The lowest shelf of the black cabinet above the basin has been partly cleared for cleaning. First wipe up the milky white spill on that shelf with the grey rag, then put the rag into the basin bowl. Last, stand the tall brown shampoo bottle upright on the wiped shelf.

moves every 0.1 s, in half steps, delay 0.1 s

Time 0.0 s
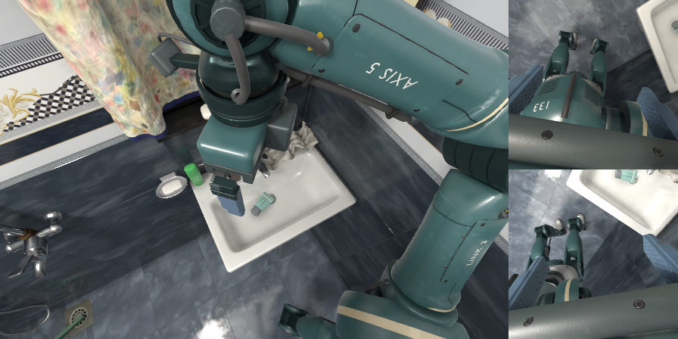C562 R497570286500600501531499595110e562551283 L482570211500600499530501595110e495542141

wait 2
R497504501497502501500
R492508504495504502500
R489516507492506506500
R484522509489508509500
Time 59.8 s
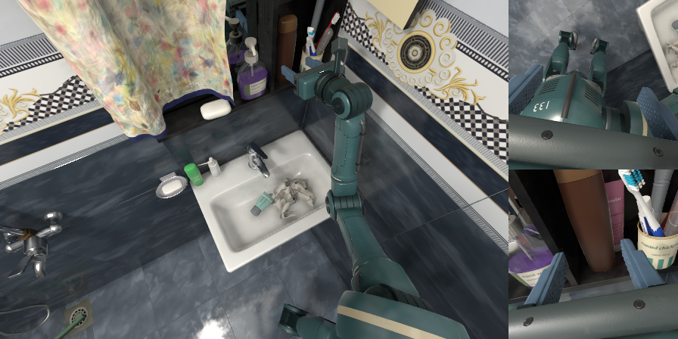C562 R525604378461526588591500541063e557659302 L482570211500600499530501595110e494542141

R525502434498512499500
R514502460498508499500
hold
hold
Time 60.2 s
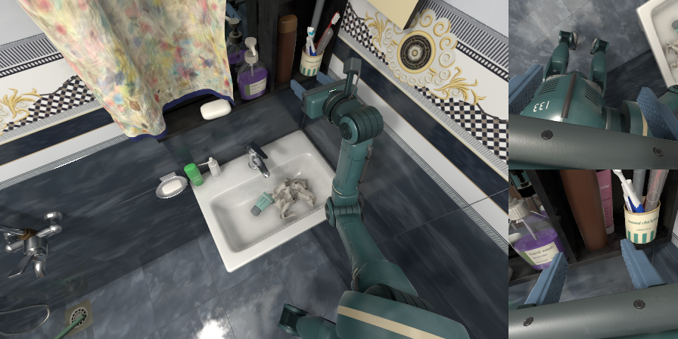C562 R529604369466526590594500535063e557662300 L482570211500600499530501595110e494542141

hold
R500500500
hold
hold
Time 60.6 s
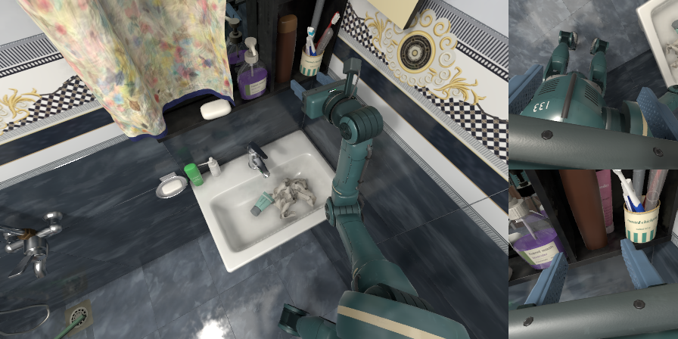C562 R529604369466526590594500535063e557662301 L482570211500600499530501595110e494542141

hold
hold
hold
hold
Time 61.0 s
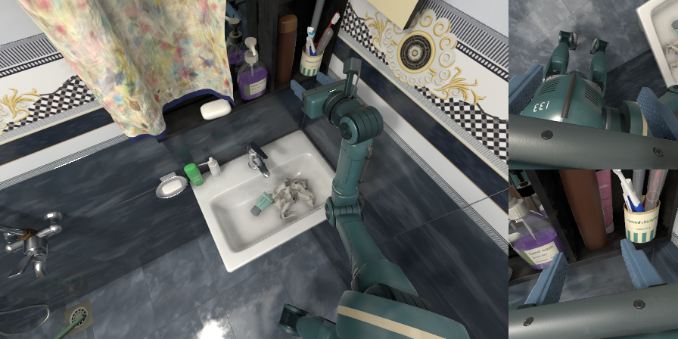C562 R529604369466526590594500535063e557662300 L482570211500600499530501595110e494542141

hold
hold
hold
hold
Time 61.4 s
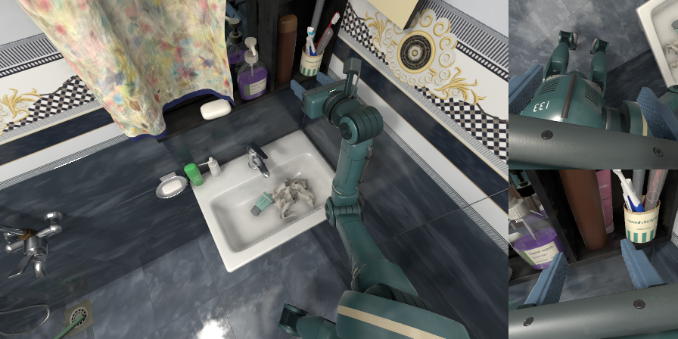C562 R529604369466526590594500535063e557662300 L482570211500600499530501595110e494542141

hold
hold
hold
hold
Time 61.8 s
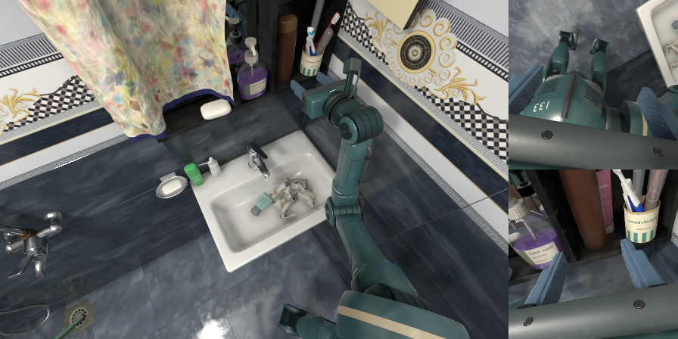C562 R529604369466526590594500535063e557662300 L482570211500600499530501595110e494542141

done
